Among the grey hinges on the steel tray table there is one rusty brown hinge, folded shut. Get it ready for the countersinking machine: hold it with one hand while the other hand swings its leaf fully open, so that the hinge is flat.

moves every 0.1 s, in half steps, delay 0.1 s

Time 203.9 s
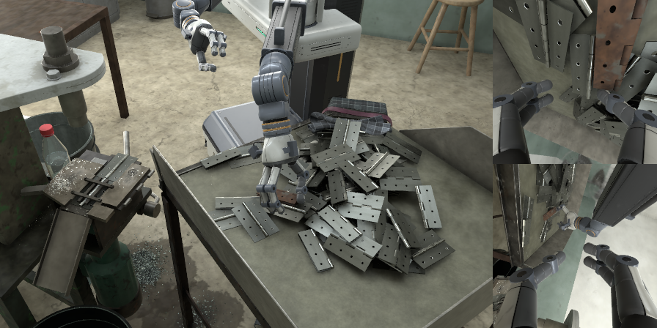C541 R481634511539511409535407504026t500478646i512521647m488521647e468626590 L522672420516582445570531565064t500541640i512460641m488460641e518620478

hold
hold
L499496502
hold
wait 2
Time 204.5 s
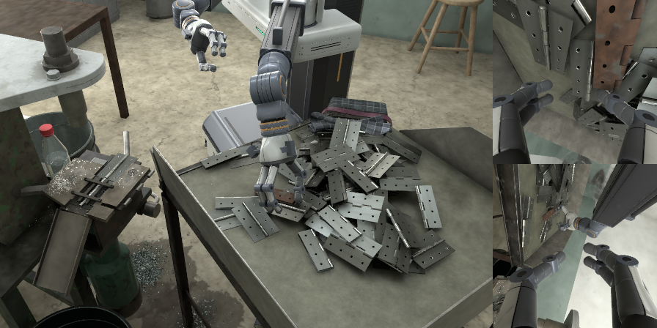C541 R481634511539511409535407504026t500478646i512521647m488521647e468626590 L521672420516582445570531565064t500541640i512460641m488460641e517620478

L500490500t500495495i500508489m500508489
L497482501502500501500t500488489i500512489m500512489
L489470507508498503500i500511492m500511492
L483464513515496505500i500503497m500503497
L480468520520492509500t500497498i500504500m500504500
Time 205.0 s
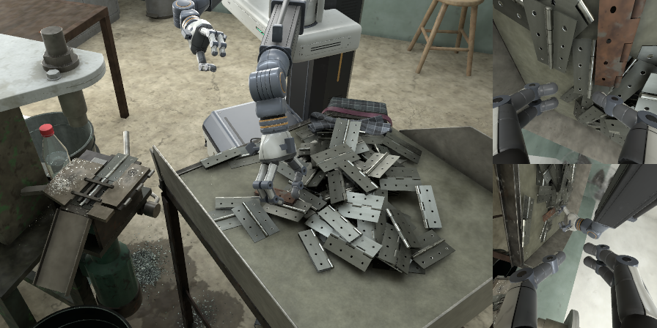C541 R481634511539511409535407504026t500478646i512521647m488521647e468626590 L520668421515584448569529567041t500530630i512472631m488472631e516615477

L482478527526490511500t500498500
L484490537528490512500t500503505i500505499m500505499
L486498544528492512500t500498501i500501500m500501500
L489508549524492509500t500498499
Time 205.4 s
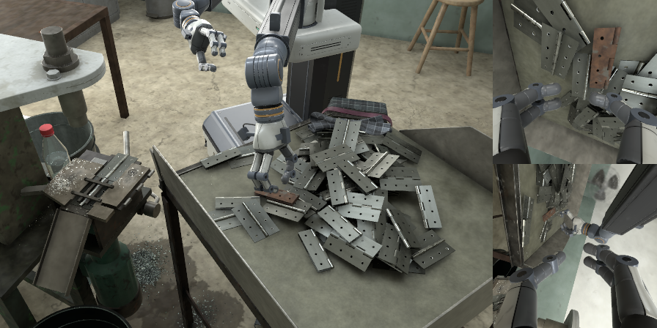C541 R481634511539511409535407504026t500478646i512521647m488521647e468626590 L516666427511593465562521575037t500529632i512475631m488475631e515609473

L491514548521494508500i500499500m500499500
L494516540515496505500
L497512531509496505500
L499506519
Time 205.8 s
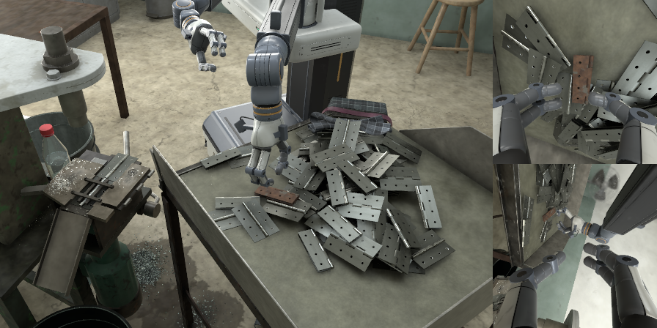C541 R481634511539511409535407504026t500478646i512521647m488521647e468626590 L514669436508597478558514580035t500526630i512475631m488475631e516610475

hold
hold
hold
hold
